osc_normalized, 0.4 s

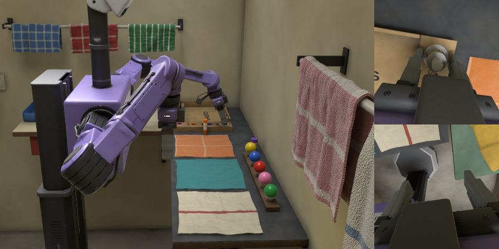R 269 -288 272, 0 0 -100, 0 -100 0, 94. L 532 567 55, 34 0 -94, 0 -100 0, 48. Base. Camera 283 -1377 735, 3 94 -34, 100 -3 1

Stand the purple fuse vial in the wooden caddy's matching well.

[0.000, 0.000, 0.000, 0.000, 0.000, 0.000, -1.00, -0.017, -0.003, 0.089, 0.000, 0.000, 0.000, -0.11, 0.000, 0.000, 0.000]
